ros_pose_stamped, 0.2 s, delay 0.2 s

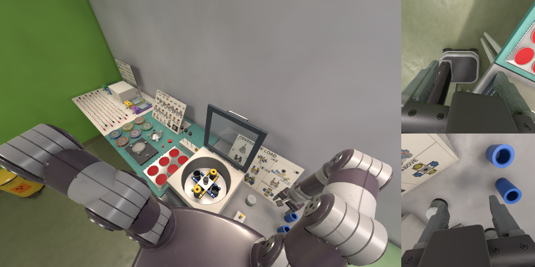R 339 -349 934, -1 1 -100, -71 -71 0, 68. L 102 484 1067, 0 1 -100, 98 -18 0, 94. Base. Camera 18 21 1733, 66 18 -73, 26 -97 0
right_pose: {position: {x: 0.3386, y: -0.3486, z: 0.9345}, orientation: {x: -0.924, y: 0.381, z: 0.005, w: 0.004}}
right_gripper: {position: 0.0684}
left_pose: {position: {x: 0.1019, y: 0.4843, z: 1.0670}, orientation: {x: -0.767, y: -0.641, z: -0.003, w: 0.003}}
left_gripper: {position: 0.0940}
base: {forward: 0.0000, left: 0.0000, turn_left: 0.000}

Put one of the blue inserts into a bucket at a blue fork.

right_pose: {position: {x: 0.3264, y: -0.4311, z: 0.8962}, orientation: {x: -0.926, y: 0.377, z: 0.002, w: 0.001}}
left_pose: {position: {x: 0.1017, y: 0.4839, z: 1.0672}, orientation: {x: -0.767, y: -0.641, z: -0.004, w: 0.004}}
base: {forward: -0.0002, left: 0.0000, turn_left: 0.000}
